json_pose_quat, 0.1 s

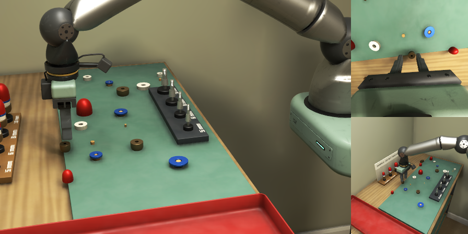R 708 49 919, 2 -1 -100, 5 100 0, 36. Camera 739 1160 1435, -22 -89 -41, -97 24 -1
{"arm": {"position": [0.708, 0.049, 0.919], "rotation": [0.011, 0.023, 1.000, -0.002], "gripper": 0.036}}

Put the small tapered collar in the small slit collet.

{"arm": {"position": [0.714, 0.055, 0.910], "rotation": [0.002, 0.001, 1.000, 0.000]}}
